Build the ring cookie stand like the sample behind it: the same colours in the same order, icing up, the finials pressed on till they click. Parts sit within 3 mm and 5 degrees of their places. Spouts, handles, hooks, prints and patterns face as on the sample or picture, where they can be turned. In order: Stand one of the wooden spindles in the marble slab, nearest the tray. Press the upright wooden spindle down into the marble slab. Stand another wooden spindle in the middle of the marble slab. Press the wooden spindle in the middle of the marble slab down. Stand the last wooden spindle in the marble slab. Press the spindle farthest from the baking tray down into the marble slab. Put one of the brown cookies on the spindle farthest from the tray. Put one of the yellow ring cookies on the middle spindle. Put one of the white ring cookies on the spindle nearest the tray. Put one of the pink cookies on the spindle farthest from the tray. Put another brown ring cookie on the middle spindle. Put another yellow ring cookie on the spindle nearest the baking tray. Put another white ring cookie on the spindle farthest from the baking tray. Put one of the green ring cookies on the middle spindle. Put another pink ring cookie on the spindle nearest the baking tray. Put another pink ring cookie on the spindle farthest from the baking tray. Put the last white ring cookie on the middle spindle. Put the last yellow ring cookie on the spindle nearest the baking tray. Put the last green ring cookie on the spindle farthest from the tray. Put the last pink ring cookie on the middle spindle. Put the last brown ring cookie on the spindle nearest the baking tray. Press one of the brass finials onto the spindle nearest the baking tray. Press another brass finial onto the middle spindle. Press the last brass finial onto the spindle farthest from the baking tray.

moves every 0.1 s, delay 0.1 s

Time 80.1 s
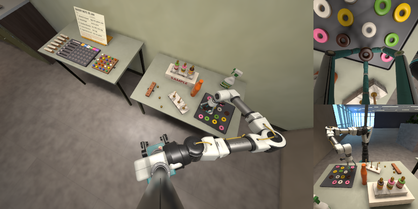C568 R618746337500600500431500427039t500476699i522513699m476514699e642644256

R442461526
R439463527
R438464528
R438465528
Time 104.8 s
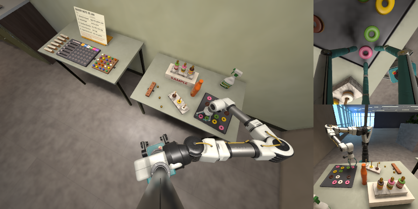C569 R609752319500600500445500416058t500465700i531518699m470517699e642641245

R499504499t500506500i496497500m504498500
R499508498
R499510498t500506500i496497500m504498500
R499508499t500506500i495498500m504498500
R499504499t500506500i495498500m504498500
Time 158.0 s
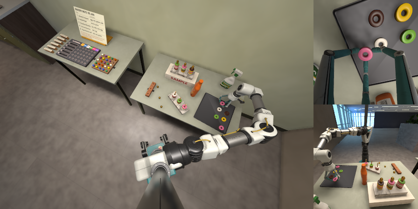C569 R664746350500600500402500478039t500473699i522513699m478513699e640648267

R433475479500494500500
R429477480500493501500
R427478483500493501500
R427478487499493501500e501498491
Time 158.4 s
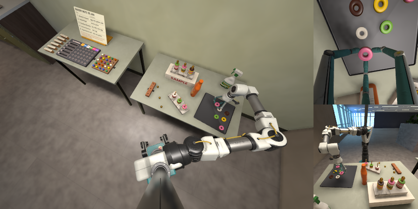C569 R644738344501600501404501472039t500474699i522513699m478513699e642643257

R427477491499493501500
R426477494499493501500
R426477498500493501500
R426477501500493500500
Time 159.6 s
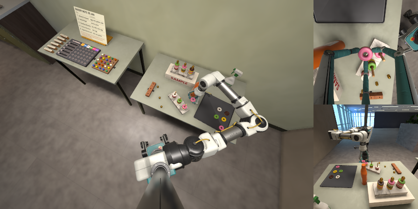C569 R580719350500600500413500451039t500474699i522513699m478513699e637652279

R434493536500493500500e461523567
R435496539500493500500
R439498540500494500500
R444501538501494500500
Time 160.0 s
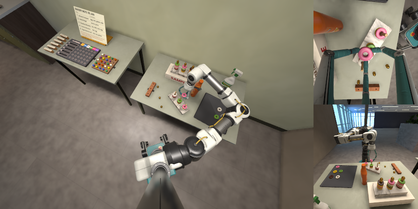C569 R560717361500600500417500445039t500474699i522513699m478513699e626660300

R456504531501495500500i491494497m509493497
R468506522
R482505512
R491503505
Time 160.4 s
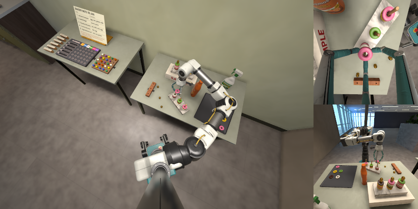C569 R547719370500600500420500441039t500473699i522513699m477513699e615663314

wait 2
R499499499
hold
R500500499
R500508499
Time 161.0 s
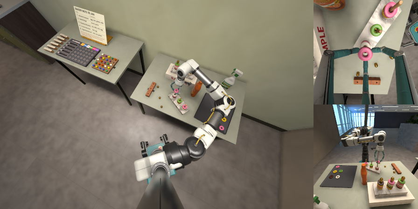C569 R546720372500600500420500440039t500473699i522513699m477513699e613664315

R500517499
R499527499
R499533499
R499534499
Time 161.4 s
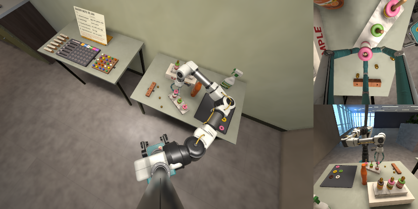C569 R546725372500600500420500440039t500473699i522513699m477513699e613665315

R499531499i492493497m509494497
R499523499
R499515499
hold
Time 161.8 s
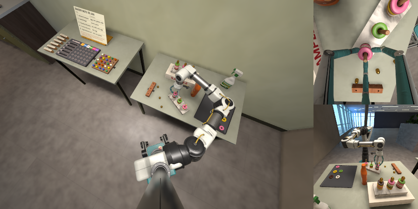C569 R546735372500600500420500440039t500473699i522512699m478512699e613668314

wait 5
R500500499
hold
hold
Rt500504499i496497499m504497499
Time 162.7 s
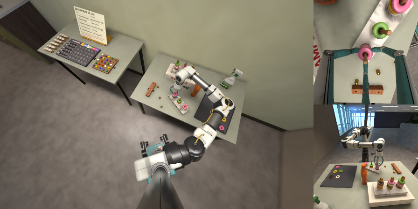C569 R546736372500600500420500440041t500472699i523512699m477513699e613669314

R499499499t500499500i500500501m500500501
Ri501500500m499500500
Rt500498500i501501500m499501500
Rt500498500i502501499m498501499
Rt500497500i502501500m498501500
R500497499t500495500i506504500m494503500
R500494499m494503500
R500481499m496503500
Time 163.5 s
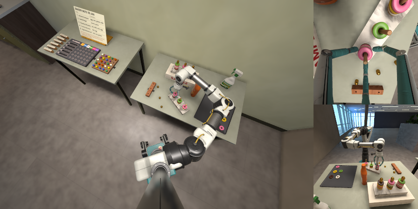C569 R546736372500600500420500440052t500467699i528515699m472516699e613669314

R500465499
R502449498i501501500
R507440496
R520443492t500499501
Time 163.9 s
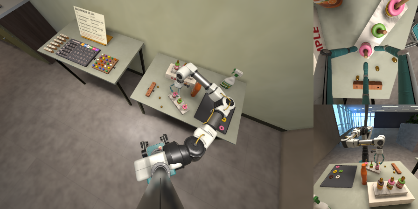C569 R546726372500600501420500440057t500465699i530517699m470518699e613667314

R535451487
R551463482
R562471479
R568476478
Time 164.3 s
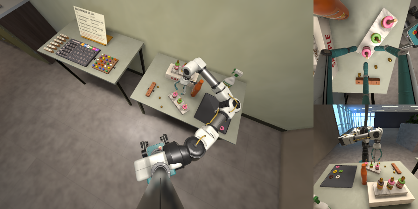C569 R557712369500600501420500440058t500464700i531517699m470518699e618661310

R570479477
R571480477
R571483476
R571489476
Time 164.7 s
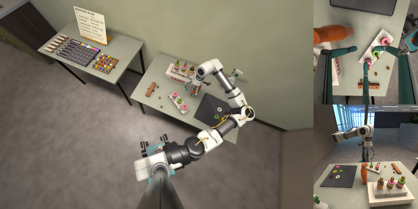C569 R578706362500600501420500440058t500464700i531517699m470518699e629656295

R571497477
R569510477
R568521478
R565530478e514486451
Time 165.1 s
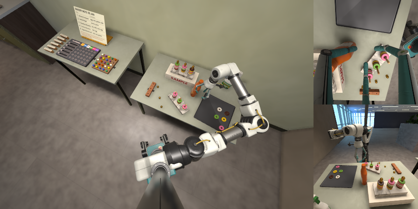C569 R597705357500600500420500440058t500464700i531517699m470518699e637651279

R564536479
R563539479
R562540479
R562541479
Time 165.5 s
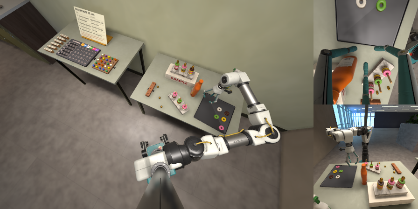C569 R619717350500600500420500440058t500464700i531517699m470518699e641646265

R562541480
R562541480
R562541479
R561540479e501502491
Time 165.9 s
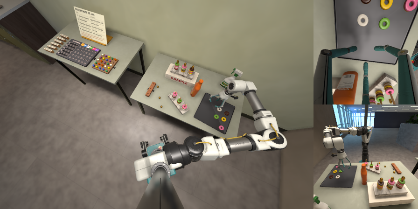C569 R637730345500600500420500440058t500464700i531517699m470518699e642643256

R559540480
R551540483
R540540486
R525535490
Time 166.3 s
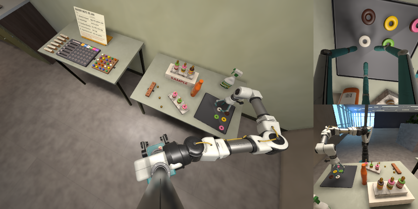C569 R655743339499600500420500440058t500464700i531517699m470518699e642643253

R513529494
R505519497
hold
hold
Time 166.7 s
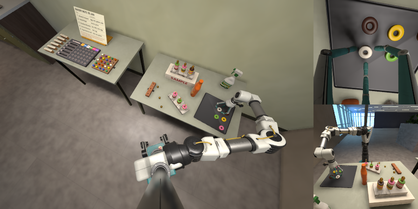C569 R660752337500600500420500440058t500464700i531517699m470518699e642644255

hold
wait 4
R498497499
hold
hold
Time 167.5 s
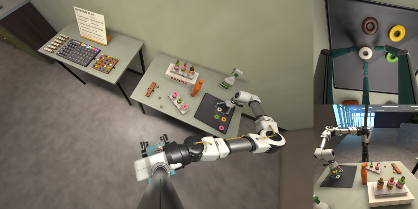C569 R660752337500600500420500440058t500464700i531517699m470518699e642644255

hold
hold
R499503499t500506500i496498501m503498501
R500507499
R500509499t500506500i496498500m504498500
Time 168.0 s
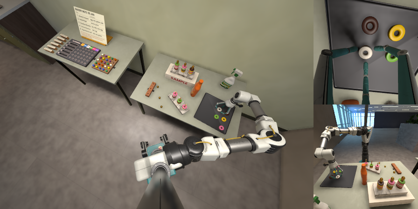C569 R660753337500600500420500440053t500468700i529517700m471517700e642644255

R500508499t500506500i495497500m505497500
Rt500506500i495497500m505497500
Rt500506500i495497500m504497500
Rt500502499i498499499m502499499
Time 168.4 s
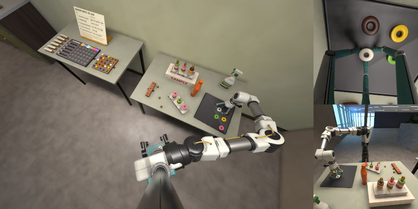C569 R660755337500600500420500440041t500475700i524514700m476514700e642645256

R498497499t500506498i492496498m508495498
R495486500t500509497i488493496m512493496
R489473501
R474463503500499500500i489494497e501498493
R459461505
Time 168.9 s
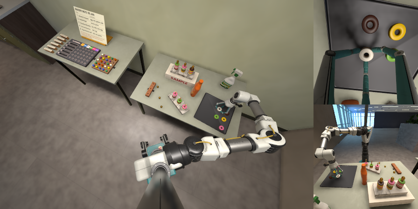C569 R658751338500600500420500440039t500476699i523513699m477514699e642644255

R443464509500498500500
R434468511
R428471512500498500500
R426472512
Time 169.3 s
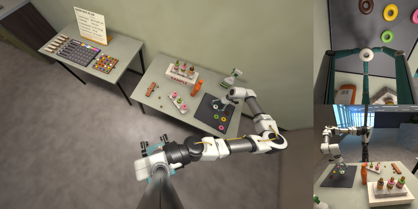C569 R642742341500600500421501439039t500476699i523513699m477514699e642644254

R425473511499498500500
R425473511e498511523
R424473511500498501500
R424473512500498501500
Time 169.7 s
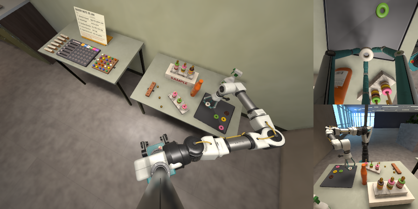C569 R620734345501600500422500438039t500476699i523513699m477514699e642644258

R424473512500498501500
R425473512500498500500
R425473512500498500500
R425473512
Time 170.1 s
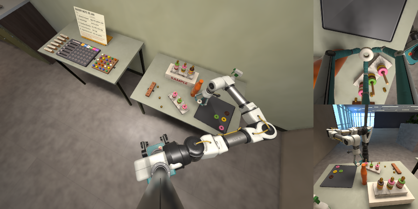C569 R597726348500600500423500436039t500476699i523513699m477514699e640648268

R424476512500498500500
R424479512i489496497m511493497
R425487511500498500500
R429493510e471515553
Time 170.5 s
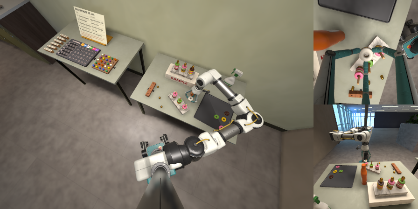C569 R575719352501600500424501435039t500476699i523513699m477514699e635654284

R442500508500498501500
R458505506
R476505502
R488503500
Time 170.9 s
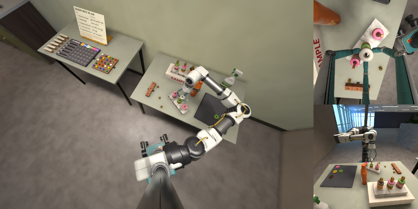C569 R559719355500600500425500433039t500476699i522514699m476514699e627658299

hold
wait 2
R499499499
hold
hold
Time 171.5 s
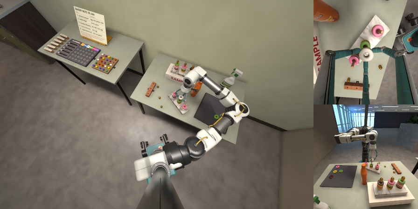C569 R556720355500600500426500433039t500476699i522514699m476514699e626659301

hold
R500499499t500507499i489494497m512494497
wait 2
R501501500
R502504500
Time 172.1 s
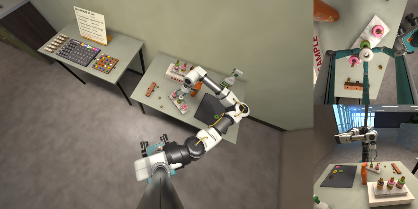C569 R556720356500600500426500433039t500476700i523513699m477514699e626659301

R503514500
R502525499
R501535499
R500539499
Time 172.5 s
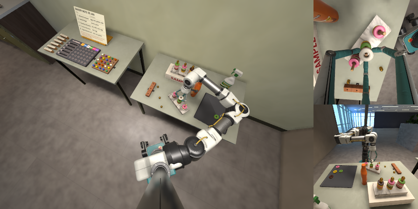C569 R557725356500600500426500433039t500476700i523513699m477514699e626660300

R500534499
R500524499
R500513499
hold
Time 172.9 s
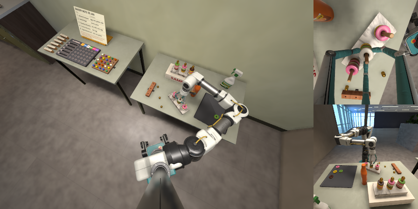C569 R557735356500600500426500433039t500476700i523513699m477514699e626662300

hold
R499500499
hold
R499500499
Rt500505499i492496498m509495498
Rt500502499i497499499m503498499
R499499499t500499500i501500500m499500500
Rt500499500i501501500m499501500
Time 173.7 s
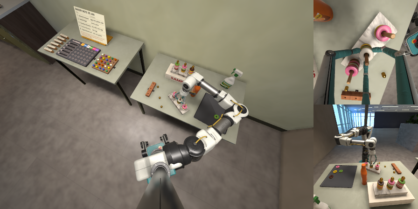C569 R557736356500600500426500433041t500475699i524514699m476514699e626662300

Rt500498500i501501500m499501500
Rt500497500i502501500m498501500
Rt500493500i505503500m495502500
R499497499t500491500i506503500m494503500
R499494499m496502500
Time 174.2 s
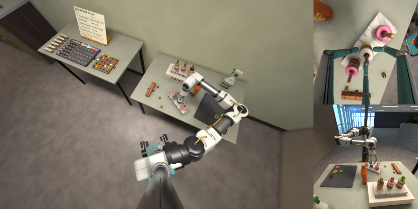C569 R557736356500600500426500433051t500469699i528516699m472516699e626662300

R499481499
R500466498
R502450497500501499500
R508444495
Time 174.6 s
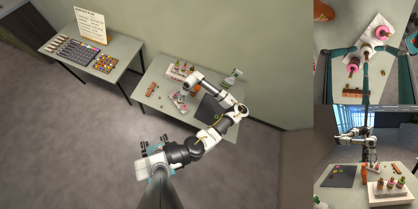C569 R557731356500600500426500433058t500464699i531518699m469518699e626661300

R520452490500503499500
R535466484500505500500
R550485477500507500500
R561497473500509500500
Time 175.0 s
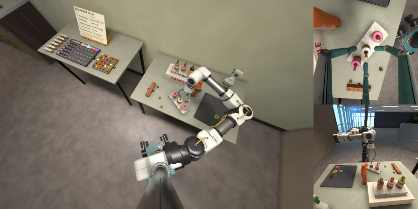C569 R564717353500600500423500436058t500464699i531518699m469518699e629658297

R566508471500509500500
R568513470500510500500
R568517470500509500500e521478432
R568518470500510500500
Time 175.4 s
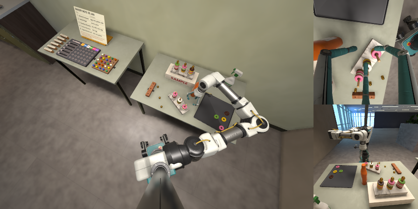C569 R583720345500600500418500443058t500464699i531518699m469518699e638651278

R568519470500510500500
R569520470500510500500
R568520470500510500500
R568520470500509499500
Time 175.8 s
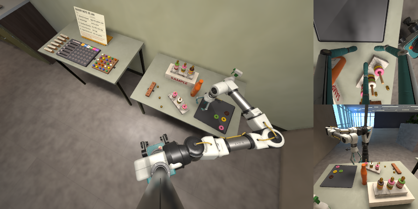C569 R604726337500600500412500452058t500464699i531518699m469518699e642645259

R568520470500509499500
R569520470500509499500e498490461
R569520469500510500500e498495464
R568520470500510500500
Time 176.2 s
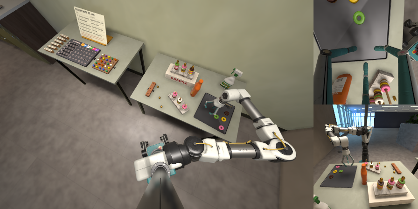C568 R625732328500600500408500461058t500464699i531518699m469518699e642639244

R568520470500510500500
R568521470500509499500
R567521470500509499500
R565522471500509499500e499506488
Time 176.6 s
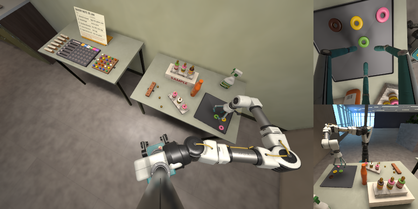C568 R646739320499600500404499470058t500464699i531518699m469518699e641638235

R556524475501508499500e500510493
R544526480501506499500e502514500
R528527487500504499500
R515524492
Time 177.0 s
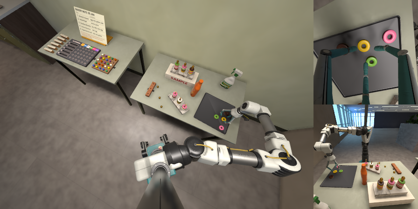C568 R662747312500600500402500478058t500464699i531518699m469518699e641639231

R505517496
hold
hold
hold
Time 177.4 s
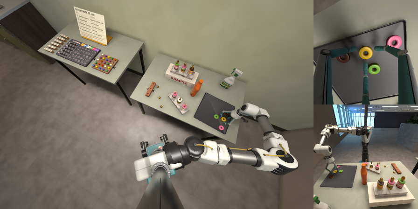C568 R665752311500600500402500479058t500464699i531518699m469518699e641641233

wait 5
R499498500
hold
hold
R499503500t500505500i496498500m504497500
R498508500
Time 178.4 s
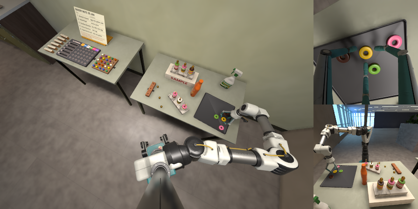C568 R665752312500600500402500479058t500464699i531518699m469518699e641641233

R498510500t500505500i496498500m504498500
R498508500t500505500i496498500m504498500
R499504499t500505500i496498500m504498500
Rt500505500i496498500m504498500
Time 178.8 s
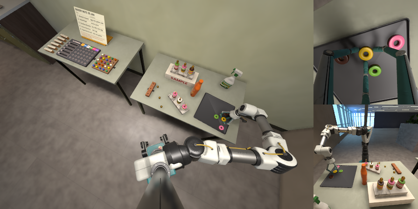C568 R665755312500600500402500479045t500472699i525515699m475514699e641642234

Rt500505500i496497500m504498500
R499497499t500501500i499499500m501499500
R497485500t500504498i493496498m506496498
R492472501500499500500t500508497i489493496m511493496e499497495
R479462505500497500500m511494497
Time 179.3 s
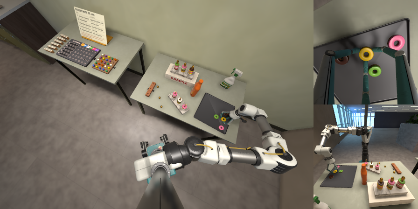C568 R665755312500600500402500479041t500474699i524514700m477513700e641642234

R465459508500495500500
R449463513500492500500
R438468516500491500500e499492504
R432472518500490500500m510495497e501497509
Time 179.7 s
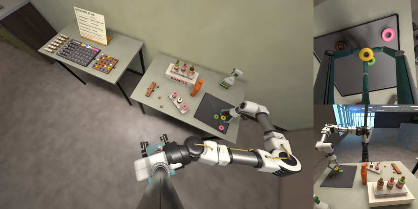C568 R656744314500600500403500475039t500475699i523514699m477513699e640638231

R429474520500489501500e502500514
R428474520500489501500e503502519
R427474519500489501500e503503523
R427475519500489500500e503505529
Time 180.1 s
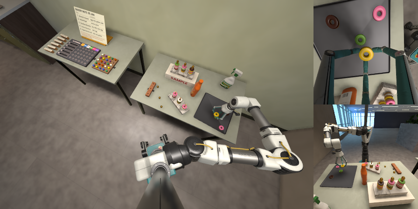C568 R636736320500600500406500465039t500475699i523514699m478513699e641637234

R427475519500489500500e503508533
R428475519500489500500e503511538
R428475519500489501500e502514542
R428475519500489501500
